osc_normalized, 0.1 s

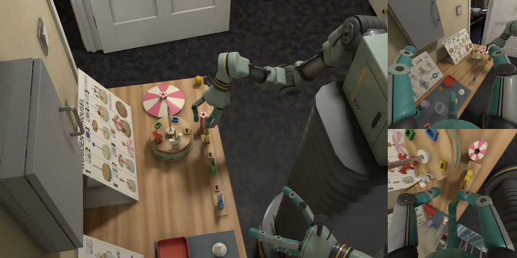R 479 -269 149, 36 25 -90, -91 31 -28, 30, tips 0 -36 146, 15 9 147, -15 9 146. L 424 251 451, 67 -70 -25, -61 -71 34, 142, tips 0 82 147, 71 -41 147, -71 -41 147. Base. Camera 649 609 1406, -8 -56 -82, -99 17 -2

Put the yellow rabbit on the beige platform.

[-0.018, -0.011, -0.039, -0.002, -0.004, 0.098, 0.57, 0.000, 0.000, 0.000, 0.000, 0.000, 0.000, 0.000, 0.000, 0.000, 0.000, 0.000, 0.000, 0.000, 0.000, 0.000, -1.00, 0.000, 0.000, 0.000, 0.000, 0.000, 0.000, 0.000, 0.000, 0.000, 0.000, 0.000, 0.000]
